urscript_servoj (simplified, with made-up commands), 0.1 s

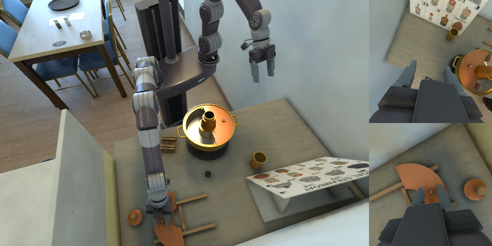R joints 23 67 3 55 -11 28 19, 654 -461 50, 39 -26 -88, -55 -84 0, 36. L joints 5 -2 -4 125 10 31 -17, 437 201 315, 50 -4 -87, -9 -100 0, 70. Torso joints 649. Base. Camera 795 -389 877, -50 26 -83, 52 85 -5
right: servoj([0.4002, 1.1661, 0.0569, 0.9591, -0.1877, 0.4843, 0.3242])
right: rq_move(158)
left: servoj([0.0856, -0.0393, -0.0621, 2.1837, 0.1679, 0.5489, -0.2939])
left: rq_move(66)
set_torso([0.649])
set_base([0.000, 0.000, 0.0000])

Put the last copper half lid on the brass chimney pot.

right: servoj([0.4006, 1.2019, 0.0588, 0.9324, -0.1921, 0.4678, 0.3292])
left: servoj([0.0861, -0.0408, -0.0621, 2.1852, 0.1682, 0.5486, -0.2945])
